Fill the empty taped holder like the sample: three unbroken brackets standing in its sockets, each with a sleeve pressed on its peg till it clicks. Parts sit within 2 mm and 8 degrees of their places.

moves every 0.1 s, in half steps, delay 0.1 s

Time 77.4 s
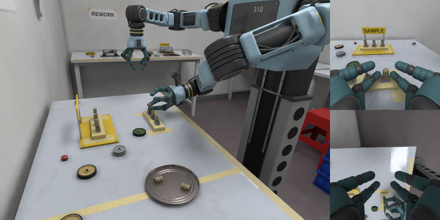C523 R470547485500600500594500535034t519475610i519525610m481520631r481481631e518496545 L490570431407524472471500596034t519525610i519475609m481482631r481520631e541519380

Lm500498500
hold
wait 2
L503486500
L503472500
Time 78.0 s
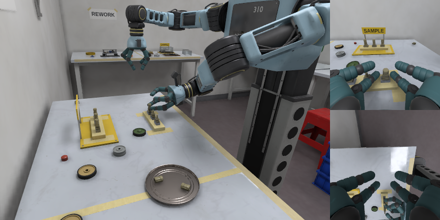C523 R470547485500600500594500535034t519475610i519525610m481520631r481481631e518496545 L490569431407524472471500596034t519525610i519475609m481481631r481520631e541519380

L502466506
L499470511
L495482525
L493492532
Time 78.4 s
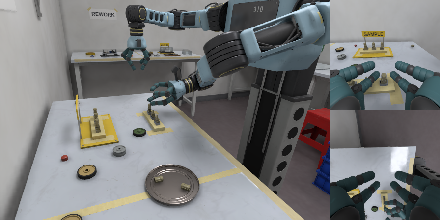C523 R470547485500600500594500535034t519475610i519525610m481520631r481481631e518496545 L490564433407524472471500596034t519525610i519475609m481481631r481520631e540517380

L496502527
L500506513
L501510502
L503512497
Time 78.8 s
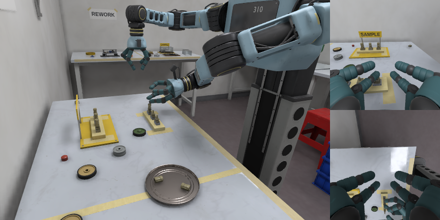C523 R470547485500600500594500535034t519475610i519525610m481520631r481481631e518496544 L489565437407524471471500596034t519525610i519475609m481481631r481520631e541518384

L504514499
L504520499e510522502
L503526500e513530500
L502530499e514532498
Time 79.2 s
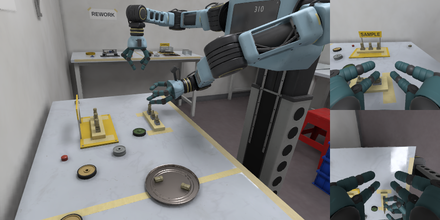C523 R471547485500600500594500535034t519475610i519525610m481520631r481481631e518496544 L489566437407522471470500596034t519525610i519475609m481481630r481520631e542520384

L500532497
hold
L500530497
L496502498500500500500
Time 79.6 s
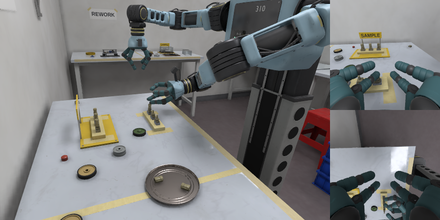C523 R471547485499600500594501535034t519475610i519525610m481520631r481481631e518496544 L489566437407520471471502596034t519525610i519475609m481481630r481520631e542521384

R495502497
hold
L500502497
hold
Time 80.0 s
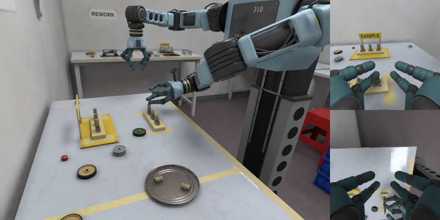C523 R470547485500600500594500535034t519475610i519525610m481520631r481481631e518497544 L488566437407520470470503595034t519525610i519475609m481480631r481520631e542521384

hold
L502500499
hold
L502494499
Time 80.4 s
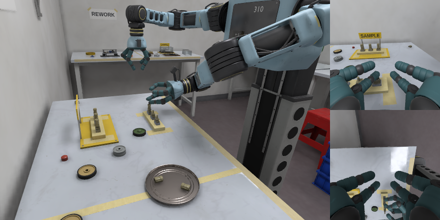C523 R470547485500600500594500535034t519475610i519525610m481520631r481481631e518496544 L488566437407520471471502596034t519525610i519475609m481480631r481520631e542521384

L503484497
L503468492503500500500
L506452482507498499500
L505444459523494499500
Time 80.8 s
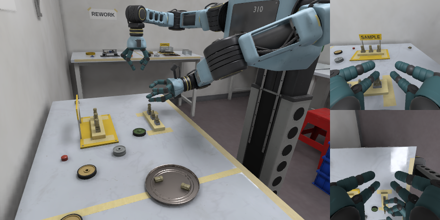C523 R470547485500600500594500535034t519475610i519525610m481520631r481481631e518496544 L489561436407522471470501596034t519525610i519475609m481480631r481520631e541519381

L501444431551486498500
L495452405572478499500
L493462390582472498500
L491474384584468497500
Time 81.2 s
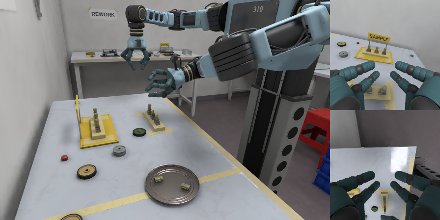C523 R470547485500600500594500535034t519475610i519525610m481520631r481481631e518496544 L488552421411535472460466585034t519525610i519475609m481480631r481520631e543517362

L494484385584464497500
L496492388582460498500
L500498389581456497500
L504502391577454495500
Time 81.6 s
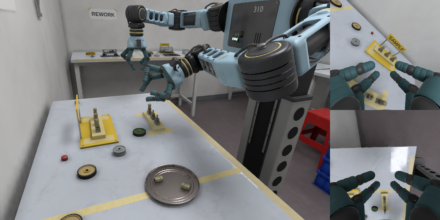C523 R470547485500600500594500535034t519475610i519525610m481520631r481481631e518496545 L487551401418552474443432546034t519525610i519475609m481480631r481520631e555520342

L507506394574450495500
L510508397573448493500
L514512402570444493500
L519514405569442491500
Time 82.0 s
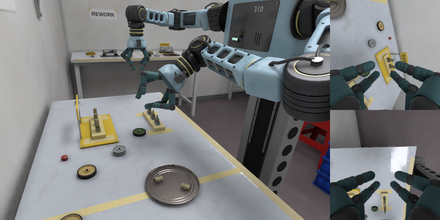C523 R470547485500600500594500535034t519475610i519525610m481520631r481481631e518496545 L488553382429567478433426491034t519525610i519475609m481480631r481520631e569523331

L523518410566438491500
L525518413562436489500
L528520419559432489500
L529522423556430486500
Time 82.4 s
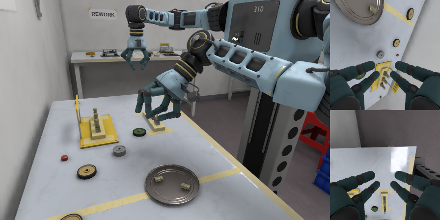C523 R470547485500600500594500535034t519475610i519525610m481520631r481481631e518496545 L493556367442579481444444439034t519525610i519475609m481480631r481520631e580524325

L530524427554428486500
L533526430551426486500
L534530435547424484500
L532532439544422484500
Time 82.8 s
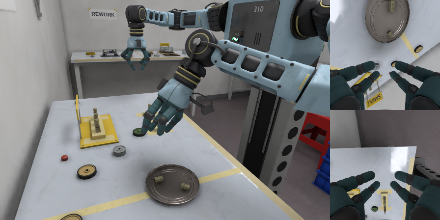C523 R470547485500600500594500535034t519475610i519525610m481520631r481481631e518496545 L499562354457589486477474406034t519525610i519475609m481480631r481520631e587525323

L530536446540422482500
L526538454534426481500
L521540463528434484500
L515538477520448486500
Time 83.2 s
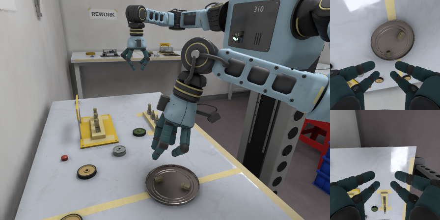C523 R470547485500600500594500535034t519475610i519525610m481520631r481481631e518496545 L503569345473596491520497402034t519525610i519475609m481480631r481520631e590527324

L510534487511466491500
L505526493505482496500
L503514497
L503506500
